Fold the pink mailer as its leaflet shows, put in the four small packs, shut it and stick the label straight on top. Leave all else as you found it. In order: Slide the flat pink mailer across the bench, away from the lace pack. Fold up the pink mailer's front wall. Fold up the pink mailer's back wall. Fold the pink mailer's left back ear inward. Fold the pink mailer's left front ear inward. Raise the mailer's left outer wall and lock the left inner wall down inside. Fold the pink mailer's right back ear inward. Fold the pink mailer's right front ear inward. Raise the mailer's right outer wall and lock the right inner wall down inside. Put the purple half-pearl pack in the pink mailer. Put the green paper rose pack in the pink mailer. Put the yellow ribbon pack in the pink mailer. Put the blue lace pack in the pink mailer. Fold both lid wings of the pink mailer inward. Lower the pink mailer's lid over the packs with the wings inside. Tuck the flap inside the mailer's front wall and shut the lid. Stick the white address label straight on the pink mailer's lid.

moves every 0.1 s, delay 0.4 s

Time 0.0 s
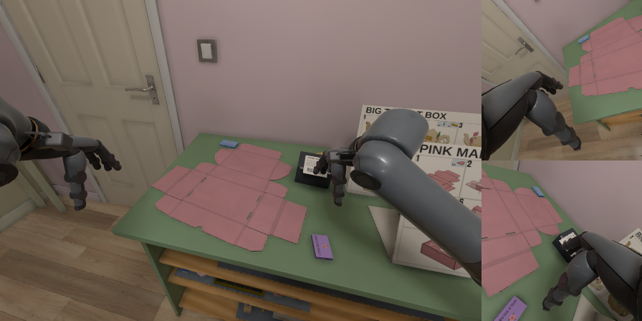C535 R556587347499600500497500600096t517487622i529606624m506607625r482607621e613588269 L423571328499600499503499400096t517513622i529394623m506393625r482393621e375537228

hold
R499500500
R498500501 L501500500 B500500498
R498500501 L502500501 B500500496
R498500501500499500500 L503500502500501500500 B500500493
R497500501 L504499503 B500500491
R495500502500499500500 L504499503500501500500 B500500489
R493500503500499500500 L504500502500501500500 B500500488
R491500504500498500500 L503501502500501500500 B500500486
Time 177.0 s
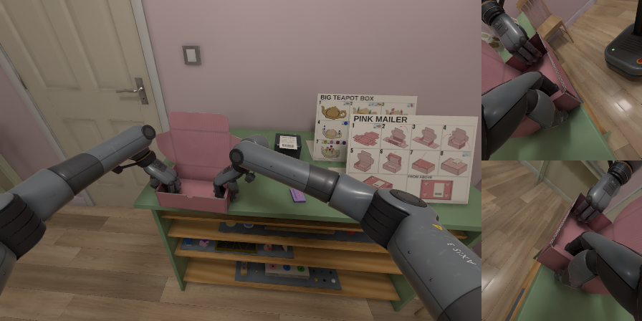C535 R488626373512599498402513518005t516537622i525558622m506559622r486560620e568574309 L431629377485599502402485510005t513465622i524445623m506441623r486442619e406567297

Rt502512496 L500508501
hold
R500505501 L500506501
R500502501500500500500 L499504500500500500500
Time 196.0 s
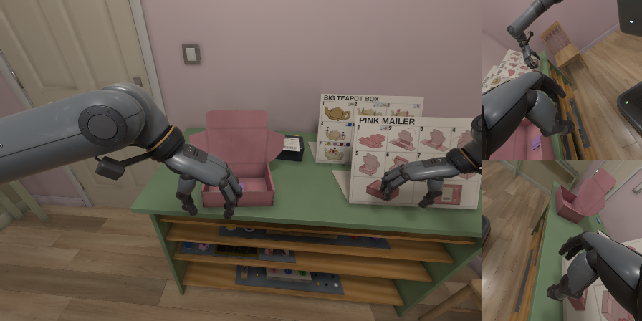C535 R616602349499600501410499544069t517504623i527589624m506589625r484590621e625548255 L484577316500600499400500498050t517486623i527420625m506419624r484420621e384545274

R499500500499500500500
hold
hold
hold
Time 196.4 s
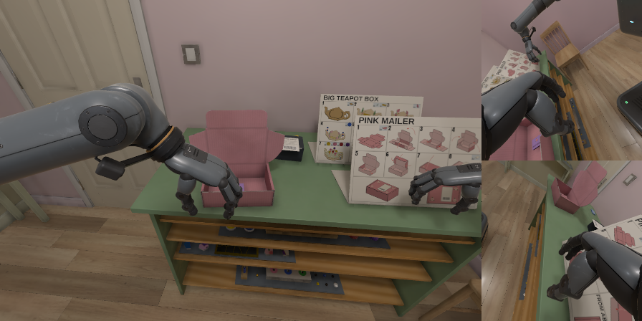C535 R631602345499600501414499550069t517504623i527589624m506589625r484590621e625548253 L484577316500600499400500498050t517486623i527420625m506419624r484420621e384545274

hold
B499500496
B498500489
B497500480
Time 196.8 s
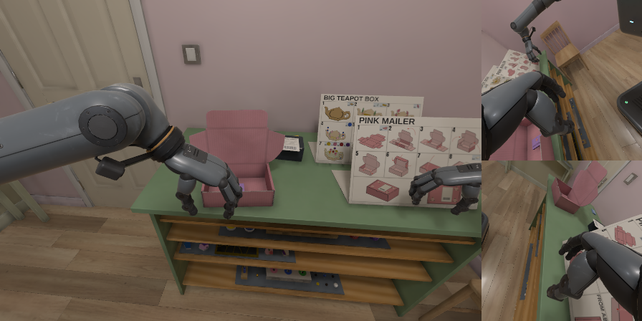C535 R631602345499600500414499550069t517504623i527589624m506589625r484590621e625548253 L484577316500600499400500498050t517486623i527420625m506419624r484420621e384545274

B496500471
R502500499 B495500464
L501500500 B493500458
B492500452
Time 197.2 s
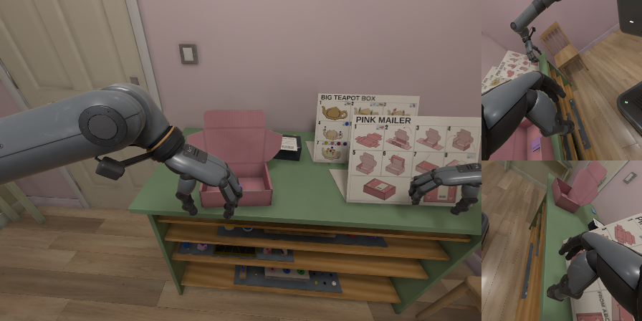C535 R631602345499600500414499550069t517504623i527589624m506589625r484590621e625548254 L484577316500600499400500498050t517486623i527420625m506419624r484420621e384545273

B491500446
R500500499 B491501439
L501500499 B490501434
R501500499 B489501429
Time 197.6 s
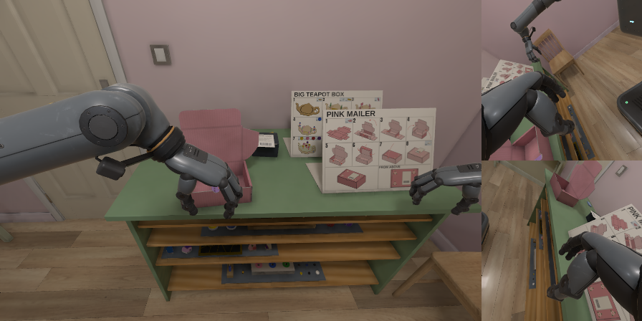C535 R632602345499600500414499550069t517504623i527589624m506589625r484590621e624548256 L484577316500600499400500498050t517486623i527420625m506419624r484420621e384545272

B488501426
L500499499 B488501423
R500499499 B487501420
B487501418
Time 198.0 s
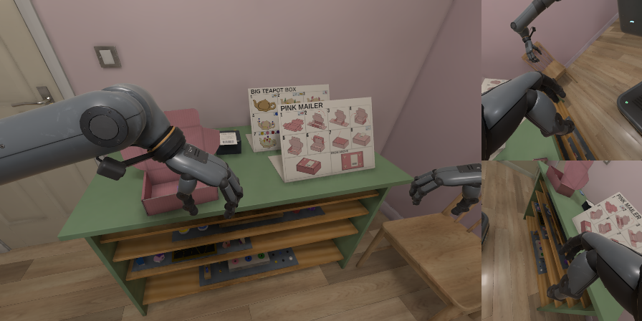C535 R632602345499600500414499550069t517504623i527589624m506589625r484590621e624548257 L485577316500600499400500498050t517486623i527420625m506419624r484420621e383545271

B487501418
B487501418
B487501418
B487501420
